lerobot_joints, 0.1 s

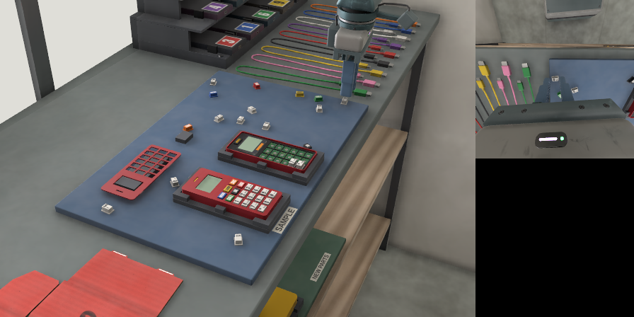R joints 41 31 24 115 -19 38 -5, 483 -162 46, 0 0 -100, -2 100 0, 19. Torso joints 482. Camera 302 816 556, 31 -76 -57, -92 -38 0
{"j1.pos": 40.8, "j2.pos": 30.6, "j3.pos": 24.4, "j4.pos": 114.9, "j5.pos": -19.5, "j6.pos": 38.4, "j7.pos": -4.8, "grip.pos": 18, "t1.pos": 482.0}

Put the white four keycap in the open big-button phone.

{"j1.pos": 40.7, "j2.pos": 30.9, "j3.pos": 24.3, "j4.pos": 115.0, "j5.pos": -19.7, "j6.pos": 38.1, "j7.pos": -4.9, "grip.pos": 17, "t1.pos": 481.9}
